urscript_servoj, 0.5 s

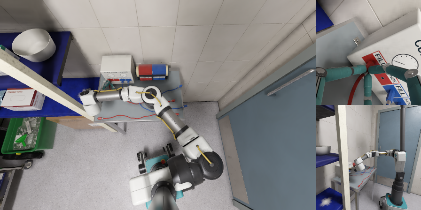R joints 96 -15 -97 61 -146 92 -21, 735 186 68, 80 -29 -52, -5 -90 42, 6, tips 0 -11 198, 5 3 198, -9 4 199. Torso joints 247. Base. Camera 146 -14 945, 35 -10 -93, -28 -96 0
servoj([1.6769, -0.2670, -1.7010, 1.0682, -2.5462, 1.5989, -0.3599])
rq_move(247)
set_thumb([0.000, -0.011, 0.198])
set_index([0.005, 0.003, 0.198])
set_middle([-0.009, 0.004, 0.199])
set_torso([0.247])
set_base([0.000, 0.000, 0.0000])

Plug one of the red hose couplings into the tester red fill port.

servoj([1.6753, -0.2668, -1.7049, 1.0498, -2.5538, 1.5896, -0.3633])
rq_move(255)
set_thumb([0.000, -0.005, 0.197])
set_index([0.001, 0.000, 0.196])
set_middle([-0.002, 0.001, 0.197])
set_base([0.000, 0.000, -0.0002])
